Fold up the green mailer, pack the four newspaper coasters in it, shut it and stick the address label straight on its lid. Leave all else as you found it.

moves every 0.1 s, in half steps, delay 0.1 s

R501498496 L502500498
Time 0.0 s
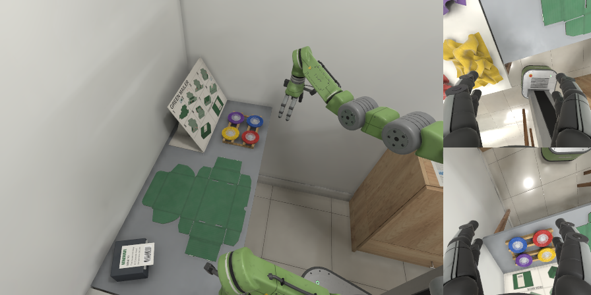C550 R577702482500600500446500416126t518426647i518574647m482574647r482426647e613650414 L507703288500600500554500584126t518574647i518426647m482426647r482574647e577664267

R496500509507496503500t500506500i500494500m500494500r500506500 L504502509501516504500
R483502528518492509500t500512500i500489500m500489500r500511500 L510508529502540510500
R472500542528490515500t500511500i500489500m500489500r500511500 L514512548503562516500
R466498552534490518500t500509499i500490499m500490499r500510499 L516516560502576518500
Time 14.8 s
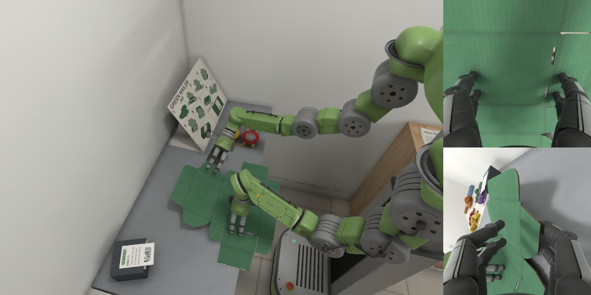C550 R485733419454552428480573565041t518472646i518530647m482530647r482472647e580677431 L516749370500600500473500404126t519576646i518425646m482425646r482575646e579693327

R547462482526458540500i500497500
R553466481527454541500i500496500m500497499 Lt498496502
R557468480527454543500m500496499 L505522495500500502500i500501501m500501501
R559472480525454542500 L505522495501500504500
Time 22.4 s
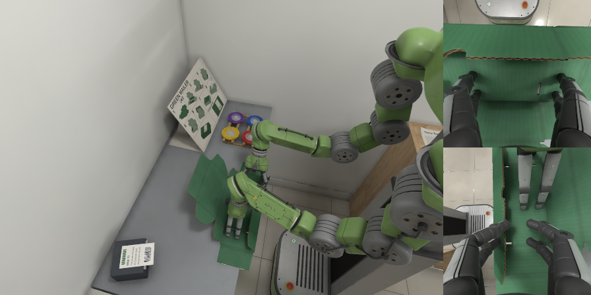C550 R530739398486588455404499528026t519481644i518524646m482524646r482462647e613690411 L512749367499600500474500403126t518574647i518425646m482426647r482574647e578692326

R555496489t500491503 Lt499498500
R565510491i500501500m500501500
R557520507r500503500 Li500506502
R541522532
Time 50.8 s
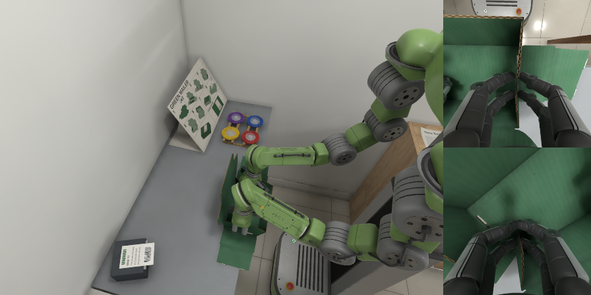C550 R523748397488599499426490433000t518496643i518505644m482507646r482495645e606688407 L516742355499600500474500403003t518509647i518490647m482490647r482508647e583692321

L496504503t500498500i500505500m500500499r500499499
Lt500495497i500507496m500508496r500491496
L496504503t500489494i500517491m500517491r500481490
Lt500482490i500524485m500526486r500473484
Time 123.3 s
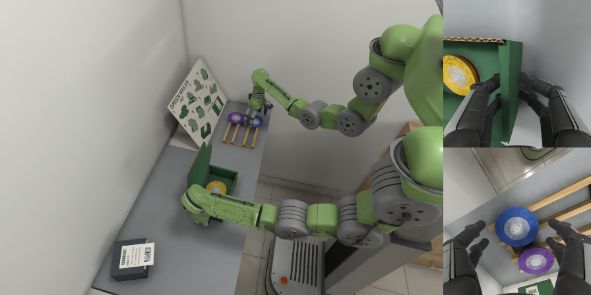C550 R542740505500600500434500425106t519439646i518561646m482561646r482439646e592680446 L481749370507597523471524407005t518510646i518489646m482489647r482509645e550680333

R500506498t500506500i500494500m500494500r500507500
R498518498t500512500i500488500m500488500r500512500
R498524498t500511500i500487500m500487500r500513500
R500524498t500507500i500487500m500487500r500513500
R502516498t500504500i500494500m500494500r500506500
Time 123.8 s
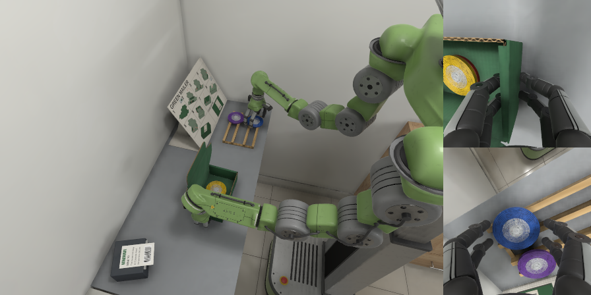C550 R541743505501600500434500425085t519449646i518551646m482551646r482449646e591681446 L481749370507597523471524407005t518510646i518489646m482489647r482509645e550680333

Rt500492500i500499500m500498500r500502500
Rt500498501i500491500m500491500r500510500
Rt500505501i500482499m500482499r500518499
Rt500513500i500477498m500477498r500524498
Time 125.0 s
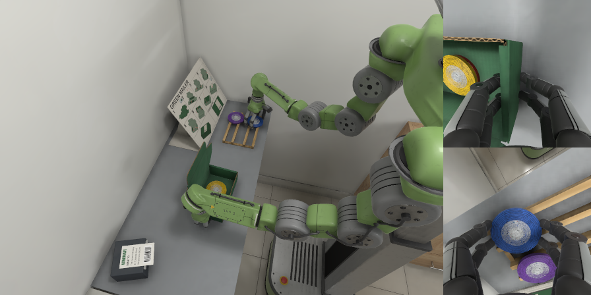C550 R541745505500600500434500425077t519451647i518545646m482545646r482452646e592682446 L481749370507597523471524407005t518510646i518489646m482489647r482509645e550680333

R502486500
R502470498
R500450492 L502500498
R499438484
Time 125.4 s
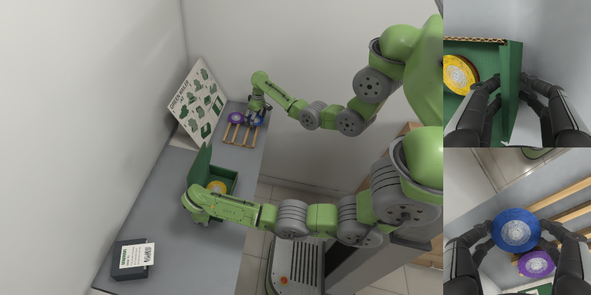C550 R541741505500600500434500425077t519451647i518544646m482544646r482452646e592681446 L481749370507597523471524407005t518510646i518489646m482489647r482509645e551680333

R494434471
R487440456500498500500
R471456439500494500500
R449470421498490498500
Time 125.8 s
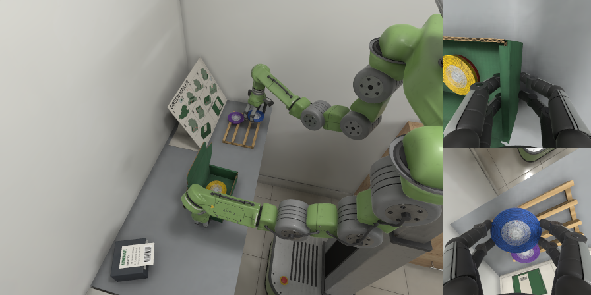C550 R540729499500600501434501425077t519451647i518544646m482544646r482452646e592678442 L481749370507597523471524407005t518510646i518489646m482489647r482509645e550680333

R429478402498486498500
R418482388498482500500
R412484377498478500500
R412488369498478500500
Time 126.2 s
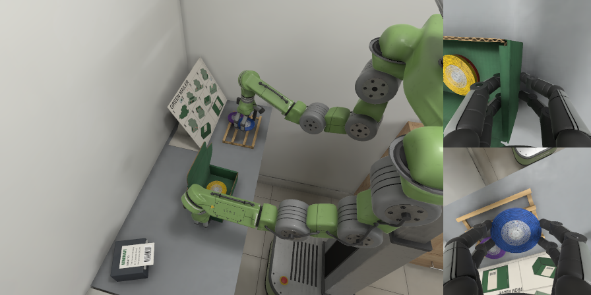C550 R524724476500600501444501417077t519451647i518544646m482544646r482452646e589675436 L481749370507597523471524407005t518510646i518489646m482489647r482509645e550680333

R422492367498480500500
R432494365498482500500e468494462
R440498357498484502500e471498457
R445502350498486502500e470494453
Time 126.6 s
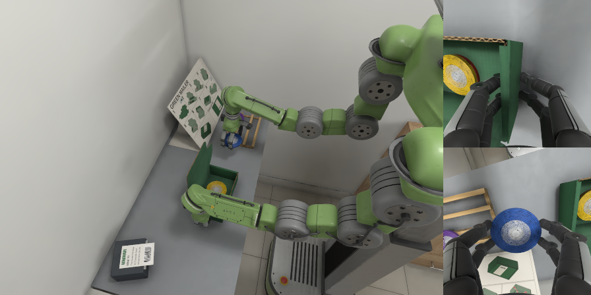C550 R507723448501600501457501410077t519451647i518544646m482544646r482452646e581673428 L481749370507597523471524407005t518510646i518489646m482489647r482508645e551680333

R448506345498486500500e461492451
R449508347498486500500
R454512364498490500500
R464518391498494502500
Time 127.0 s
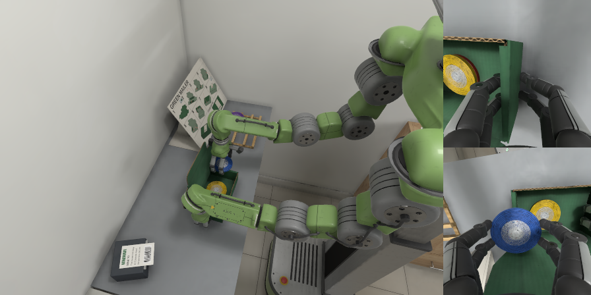C550 R497724419501600501465501406077t519451647i518544646m482544646r482452646e574671417 L481749370507597523471524407005t518510646i518489646m482489647r482508645e551681333

R474540424496496503500
R484562452
R491570475
R496568491
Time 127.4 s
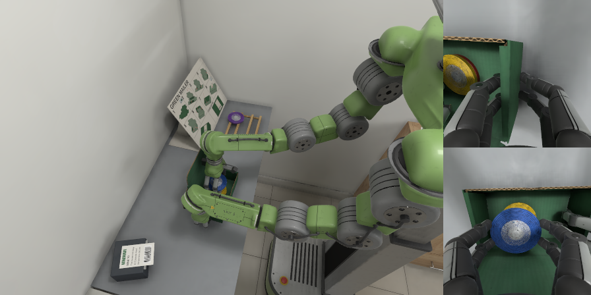C550 R491735400501600500468501405077t519451647i518544646m482544646r482452646e567671410 L481749369507597523471524407005t518510646i518489646m482489647r482508645e551681333

R500554498
R502540502
R502520502
R502506502
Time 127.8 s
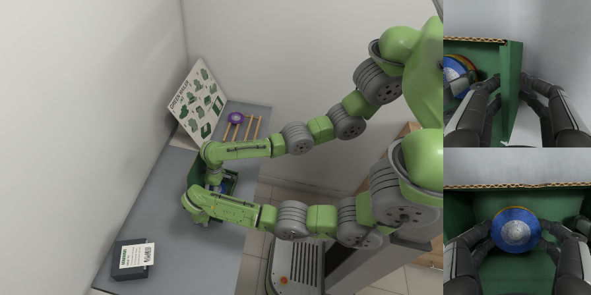C550 R490746400501600500468500405077t519451647i518544646m482544646r482452646e566675409 L481749369507597523471524407005t518510646i518489646m482489647r482508645e551681333

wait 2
Rt500504500i500490499m500490499r500512500
R502498500t500500501i500500501m500500501r500500501
R502494500t500499500i500501500m500501500r500499500
R502488502t500499500i500502500m500502500r500499500
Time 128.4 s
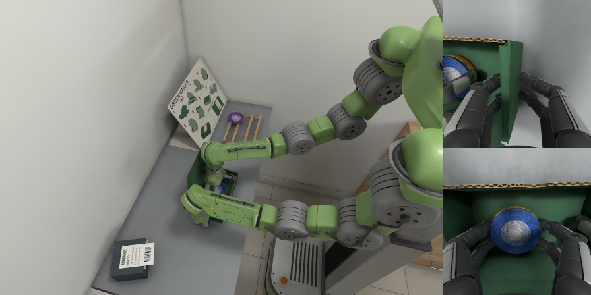C550 R490746400500600500468500405078t519450647i518545646m482545646r482451646e567675410 L481749369507597523471524407005t518510646i518489646m482489647r482508645e551681333

R502466502t500498500i500502500m500502500r500499500
R502444502t500497500i500502500m500502500r500498500
R503432504t500492500i500510500m500510500r500492500
R506432509t500490499i500513500m500513500r500490500
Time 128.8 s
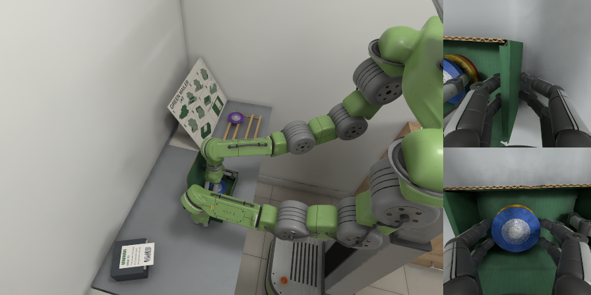C550 R490739400500600500468500405084t519448647i518548647m482548647r482449646e568673410 L481749369507597523471524407005t518510646i518489646m482489647r482508645e551681333

R510446520t500494499
R516460538500502498500
R531470581500504498500r500499500
R546476625502508500500
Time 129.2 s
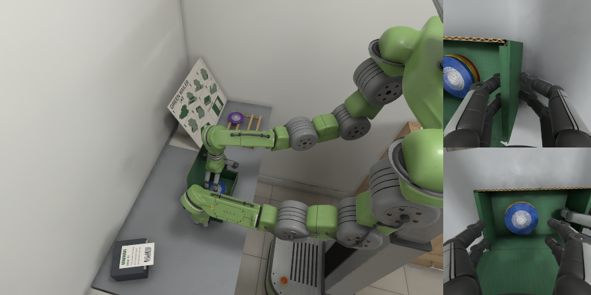C550 R492727404500600500467499406104t519439646i518560647m482560647r482439647e569670412 L481749369507597523471524407005t518510646i518489646m482489647r482508645e551681333

R559484659502512500500
R564488677500514498500
R560492676500516498500
R552496667502518498500
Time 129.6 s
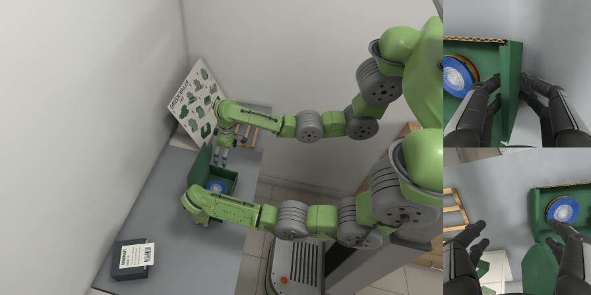C550 R503723436499600499460499408104t519440646i518560647m482560647r482439647e579672423 L481749370507597523471524407005t518510646i518489646m482489647r482508645e551681333

R542502667502520498500
R533508671502522500500 Li500518491m500521490
R524510671502524500500
R519512664504524499500
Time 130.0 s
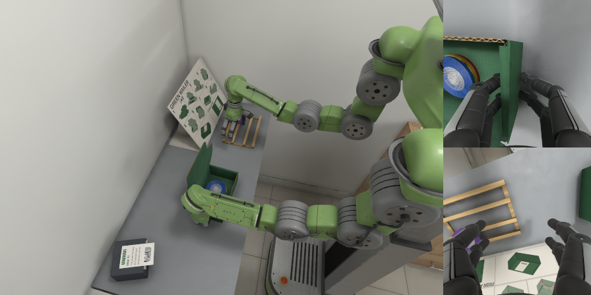C550 R512723472500600498447499415104t519440646i518560647m482560647r482439647e580671437 L481749370507597523471524407005t518510646i518489646m482489647r482508645e551681333

R512514640504520499500
R511520612504514501500
R508534580504508501500
R506548552
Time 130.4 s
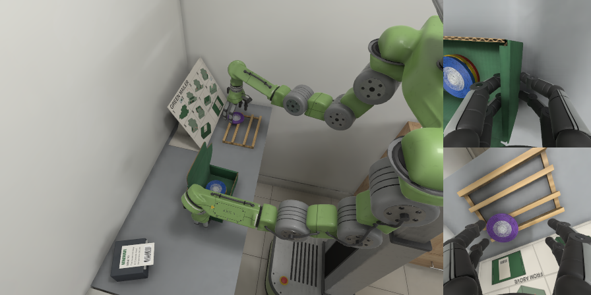C550 R515727503501600498435499424105t519440646i518560647m482560647r482439647e574666453 L481749370507597523471524407005t518510646i518489646m482489647r482508645e551681333

R504554532
R504550520
R502530510
hold
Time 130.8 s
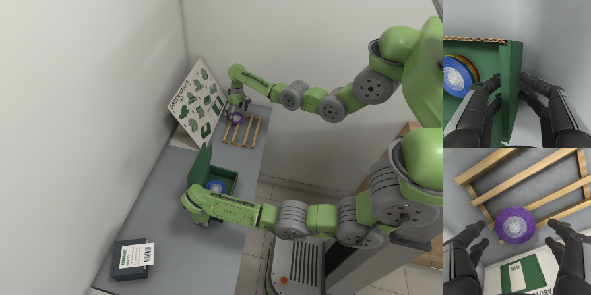C550 R516738512501600499434500425105t519440646i518560647m482560647r482439647e572666459 L481749370507597523471524407005t518510646i518489646m482489647r482509645e551681333

hold
hold
hold
R502508498e496488503 Le496486501
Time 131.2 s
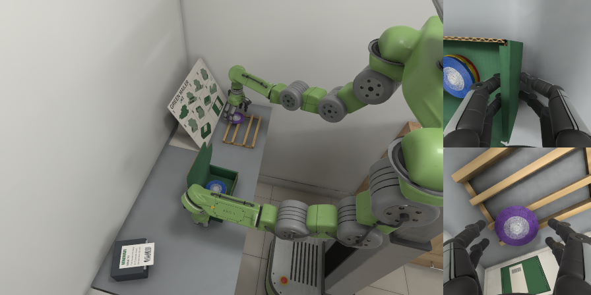C550 R516740512500600500434500425105t519440646i518560647m482560647r482439647e572666459 L481749370507597523471524407005t518510646i518489646m482489647r482508645e551681333

R502518500
R502524500
R504526497
R502514498
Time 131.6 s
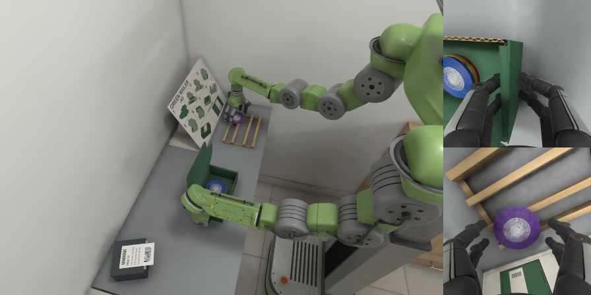C550 R516743512501600500434500425105t519440646i518560647m482560647r482439647e571665460 L481749370507597523471524407005t518510646i518489646m482489647r482509645e550679333

hold
hold
Rt499504500i500498500m500498500r500503500
R502496498t499509500i500492500m500492500r500509500
Rt500512500i500488500m500489500r500512500
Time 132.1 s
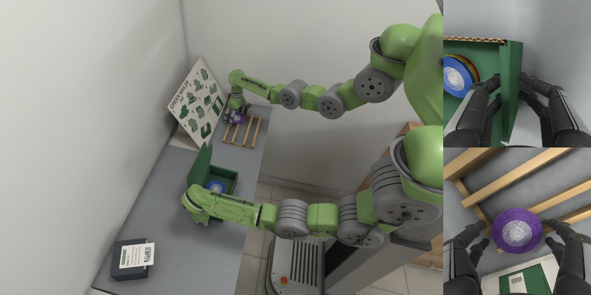C550 R516745512500600500435500424104t519440646i518560647m482560647r482440646e571666460 L481749370507597523471524407005t518510646i518489646m482489647r482508645e550679333

Rt500509500i500488500m500488500r500512500
Rt500506500i500488500m500488500r500512500
Ri500495500m500495500r500505500
Rt500495501r500504500
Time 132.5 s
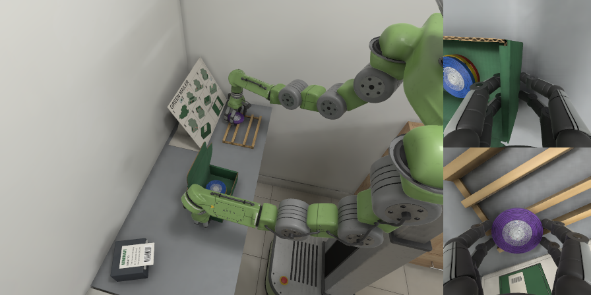C550 R516745512500600500434500425081t518451646i518548647m482548647r482452646e571666460 L481749370507597523471524407005t518510646i518489646m482489647r482508645e550679333

Rt500501501i500488500m500489500r500513500
Rt500508500i500480498m500480498r500521498
Rt500511500i500478498m500478498r500524498
Rm500480498
R501492496m500481498
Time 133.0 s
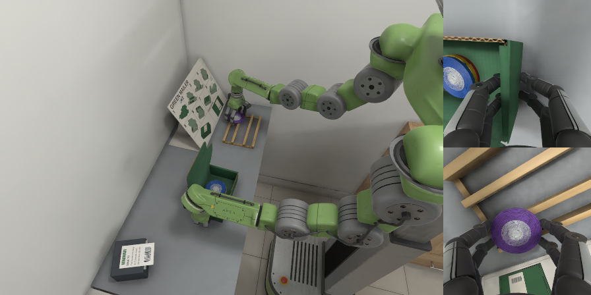C550 R516745512500600500434500425078t519451647i518545647m482545647r482452646e571666460 L481749370507597523471524407005t518510646i518489646m482489647r482508645e550679333

R501470496i500481498
R501444494
R502424487
R502422481
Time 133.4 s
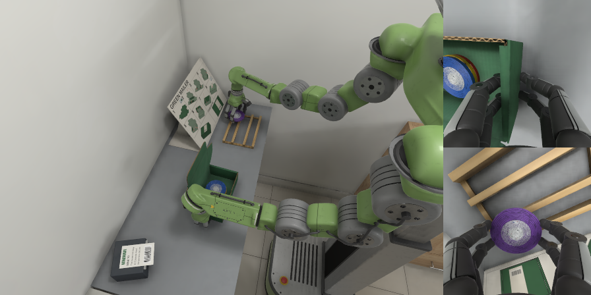C550 R516739512500600500434500425078t519451647i518545647m482544647r482452646e572665459 L481749370507597523471524407005t518510646i518489646m482489647r482508645e551679333

R503450485
hold
R502498498
hold
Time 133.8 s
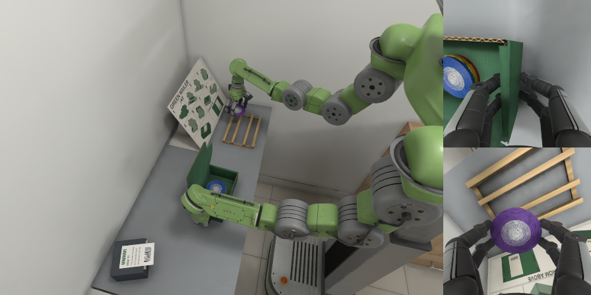C550 R516729510500600501434500425078t519451647i518545647m482544647r482452646e573664457 L481749370507597523471524407005t518510646i518489646m482489647r482508645e550679333

R502496489
R500486441500492500500
R496478391500484500500
R493476367500482500500
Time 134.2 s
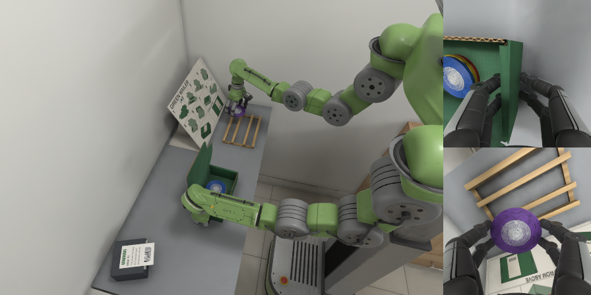C550 R516728508500600500435500424078t519451647i518545647m482544647r482452646e574665454 L481749370507597522471523407005t518510646i518489646m482489647r482509645e551679333

R491480363498482500500
R486484362498482498500e517516435
R480488363498484498500
R474492364498484498500
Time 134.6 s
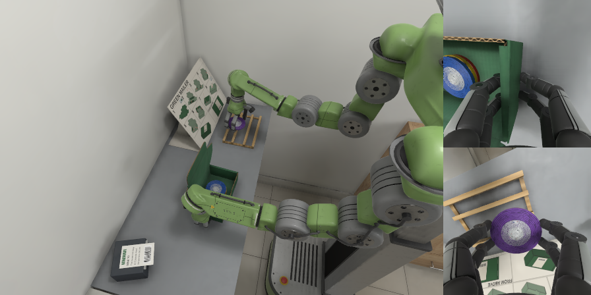C550 R515724480500600501445501416078t519451647i518545647m482544647r482452646e581670437 L481749370507597523471524407005t518510646i518489646m482489647r482508645e550679333

R469494366498484498500
R459498359498486500500
R452500353498486500500
R448504345498486498500
